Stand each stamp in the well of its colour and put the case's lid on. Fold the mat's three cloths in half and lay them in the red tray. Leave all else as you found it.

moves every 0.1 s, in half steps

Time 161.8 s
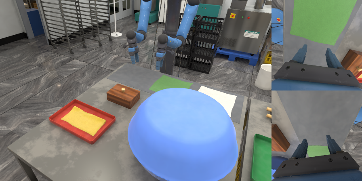C535 R503676604517596477541514590064e513647691 L550677582494599487458486410064e597646651

B511568484
B511566485
B511564485
B510560485
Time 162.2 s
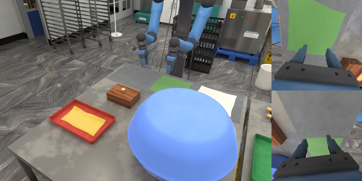C535 R522676591516596477546514588064e536647677 L568677567494599488454486412064e618646633

B509556486
B509552487
B508547489
B507542490
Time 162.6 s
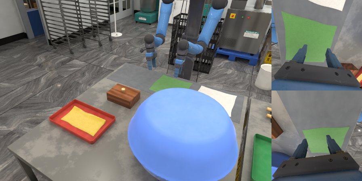C535 R534676582515596476549514586064e554647666 L579677556493599488451486414064e634646619

B506536491
B505530492
R497500503500500500500 B503524494
B502518496
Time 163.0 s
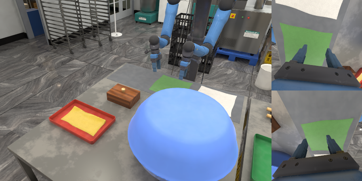C535 R543677575514596476551514585064e565647659 L587677548493599488449486415064e644646610

B502511498
hold
hold
hold
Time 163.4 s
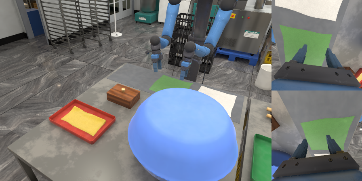C535 R544677574514596476551514585064e567647657 L588677547493599488448486415064e645646608

hold
hold
hold
R509520503504500499500 L509520503504500499500
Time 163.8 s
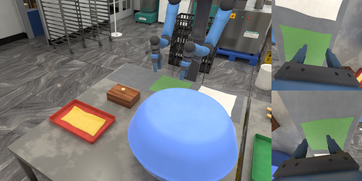C535 R544677574514596476551514585064e567647657 L588678547493599488448486415064e645646608

R513542510507500496500 L513542510507500496500
R519564518511500494500 L517564517510500493500
R522578521513500493500 L522578521513500493500
R522584518511500494500 L523584519511500494500
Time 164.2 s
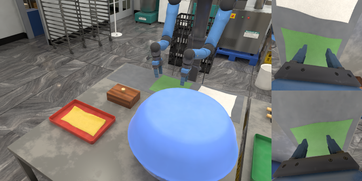C535 R548692578519597484552504586064e568648659 L593693551498600497448496415064e648647609

R519580512508500494500 L519582512510500496500
R511564508 L511566505
R503546503 L503546503
R499528501 L500528503
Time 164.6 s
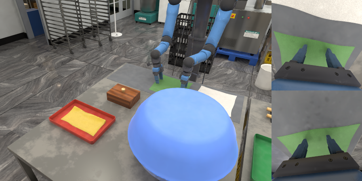C535 R550706579521597487552500586064e569649660 L595706552500600500448500415064e649648610

R499518501 L500518503
R501514501 L500514500
R500512500501500501500 L500512500
R500508500 L500508500
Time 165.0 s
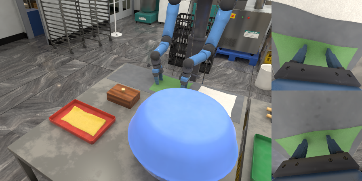C535 R550708579520597487552500586064e569649660 L594708552500600500448500415064e649648610

hold
hold
R500508500500500500490 L500508500500500500490
R500508500500500500490 L500508500500500500490
R500508500500500500490 L500508500500500500490
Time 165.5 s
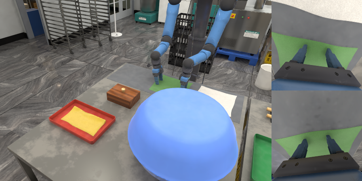C535 R550708579520597488552500586064e569649660 L595708552500600500448500415063e649648610

hold
hold
hold
R500508500500500500490 L499508499500500500490
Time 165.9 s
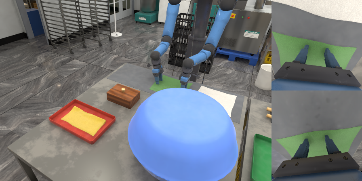C535 R550708579520597488552500586055e569649660 L595708552500600500448500415055e649648610

R500508500500500500490 L499508499500500500490
R499508499500500500490
hold
hold
hold
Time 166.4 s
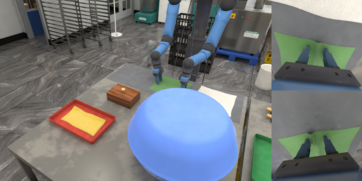C535 R550708579520597488552500586046e569649660 L595708552500600500448500415046e649648610

L500508497501500501503
hold
R499508499500500500503
R499502499 L499502499
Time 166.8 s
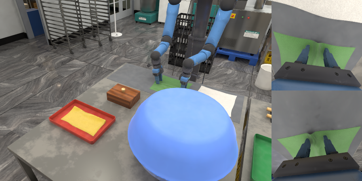C535 R550708579520597488552500586045e569649660 L594708552500600500448500415048e649648610

hold
R499502499500500500503 L499502499500500500497
hold
hold
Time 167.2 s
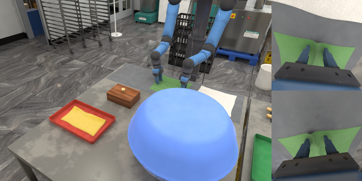C535 R550708579520597488552500586048e569649660 L594708552500600500448500415046e649648610

R499506499 L499506499500500500503
R499510499500500500490 L499510499500500500495
R500510500500500500490
R499510499500500500503 L499510499500500500494
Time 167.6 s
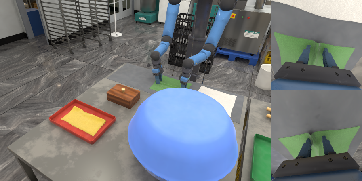C535 R550708579520597487552501586039e569649660 L594708552500600500448500415043e649648610

hold
R499510499501500499494 L500510497501500501493
hold
R500510500
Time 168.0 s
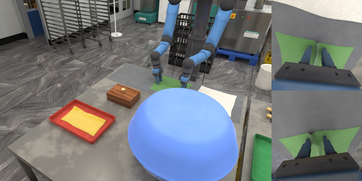C535 R550708579521597487552500586042e569649660 L594708552500600500448500415035e649648610

R500510500500500500492
hold
hold
R500510500501500501493 L500510500500500500493
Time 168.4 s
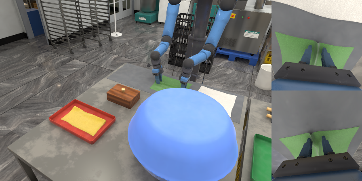C535 R550708579520597487552500586029e569649660 L594708552500600500448500415035e649648610

hold
hold
hold
R499510499501500499494 L500510497500500500493
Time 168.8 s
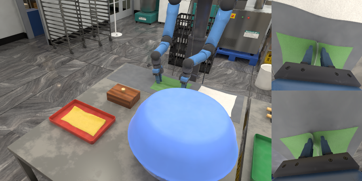C535 R550708579520597488552500586028e569649660 L594708552500600500448500415029e649648610

hold
R499510499500500500492 L500510497500500500493
hold
R500510500500500500493 L500510497501500499493
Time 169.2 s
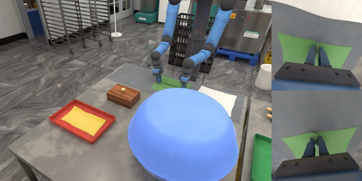C535 R550708579520597487552501586011e569649660 L594708552500600500448500415012e649648610

hold
R499510499501500499496 L500510500501500501496
hold
hold
hold
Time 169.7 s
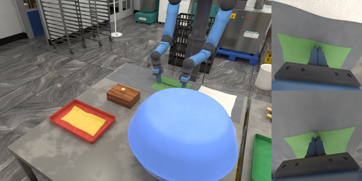C535 R550708579520597488552500586006e569649660 L594708552499600500448499415005e649648610

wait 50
R500502500 L500502500501500499500
R500492500 L500492500
R499478499499500499495 L500476497500500500495
R500464500 L500464500
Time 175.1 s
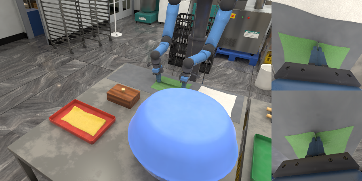C535 R550706579521597487552500586004e569649660 L594706552500600500448500415004e649648610

R501454501 L501454501
R501448501 L501448501
R499446499 L500448497499500501500
R496448493499500501500 L497448494496500501500
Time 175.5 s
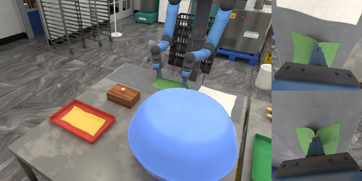C535 R550694579521597487552501586003e569649660 L594695552499600499448499415002e649648610

R494448489494500503500 L494448489494500503500
R494448486492500506500 L491450486493500504500
R491450483490500507500 L493450485490500504500
R491452483489500506500 L491450483489500506500
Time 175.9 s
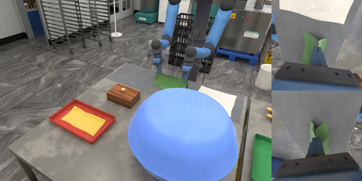C535 R548683576517597481552508585003e568648658 L593684549496600494448493415002e648647609

R491458486490500504500 L491456483492500506500
R493464487493500504500 L493464487493500504500
R494474489494500503500 L496474490494500503500
R496482493496500504500 L496482493494500503500
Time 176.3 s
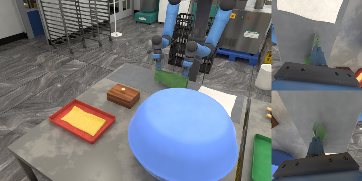C535 R547675573514596476551514585003e568647656 L591676546493599488449486415002e647646607

R499490499497500503500
L500498500
hold
R500500500
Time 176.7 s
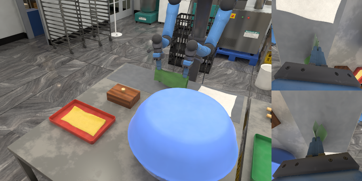C535 R546674573513596474551516584003e568647656 L591675546492599487449484416002e646646607

hold
hold
hold
hold
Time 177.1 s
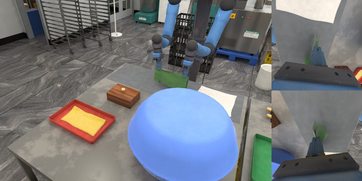C535 R546674573513596475551516584003e568647656 L591675545492599487449484416002e646646607

hold
hold
hold
R500500500501502504500
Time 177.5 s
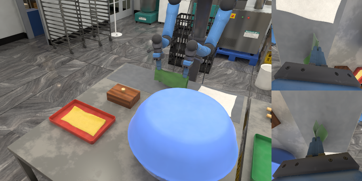C535 R546674573513596475551516584003e568647656 L591675545492599487449484416002e646646607

R500500500504502507500
R500500500506502511500
R500500500509502514500
R501500501510502515500
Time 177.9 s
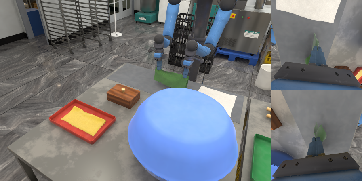C535 R546674573505598479551516584003e569647655 L591675545492599487449484416002e646646607

R501498501510504515500
R500498500507504513500
R500498500503502508500
R500500500501500504500
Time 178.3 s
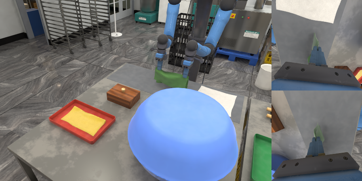C535 R546674573495599485552516584003e571646653 L591675545492599487449484416002e646646607

R500500500
hold
hold
hold
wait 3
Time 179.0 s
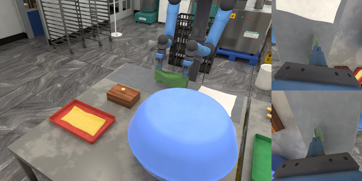C535 R546674573495599485552516584003e571646652 L591675545492599487449484416002e646646607

R507494496499506501500 L501494487499506501500
R513490490497512500500 L501490470499512501500
R519486483496516501500 L501486456497516503500
R524482476496520501500 L500482445494522503500
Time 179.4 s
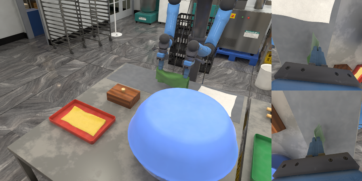C535 R548672571494598484557517581003e572645651 L591673541490599486444483419002e646644604

R531476471493526502500 L500476434494528503500
R535474467493530502500 L500474425496530504500
R540472464494532503500 L499472424496532504500
R546472464496534501500 L497472425496534504500
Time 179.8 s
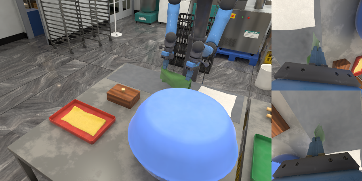C535 R557666563488597481573522564003e576643646 L590667524484598486426479436002e644638593

R549472464497534500500 L497472428497534503500
R550472465497534500500 L497470431499536501500
R553474465499536499500 L499472435499536499500
R555476466500534497500 L499474441499534499500
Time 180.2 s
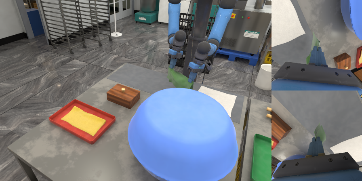C535 R568661555483597484588523542003e581637637 L590661508480598490412478458002e641626580

R549476472500530497500 L501476450501530499500
R542480477497524497500 L499480460501524499500
R531486482499518499500 L499484472499518499500
R521490487499514499500 L498488482499512499500
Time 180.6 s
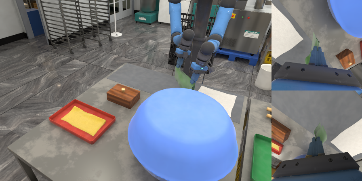C535 R577657550482597486594521526003e586631631 L590658499480598495406479474002e639614571

R511494494 L500492492499506499500
hold
hold
hold
